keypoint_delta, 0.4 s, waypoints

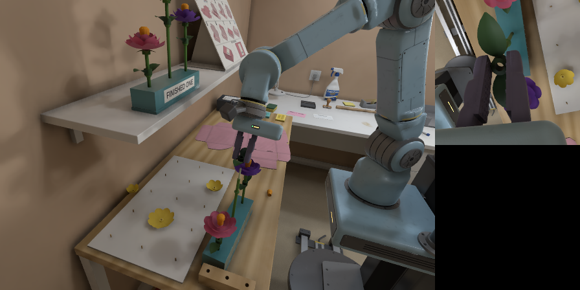R 63 275 442, -20 90 -38, -91 -2 41, 15. Base. Camera 535, 3 50 87, 100 -6 0

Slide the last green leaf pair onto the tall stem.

R502535495493500505501499501
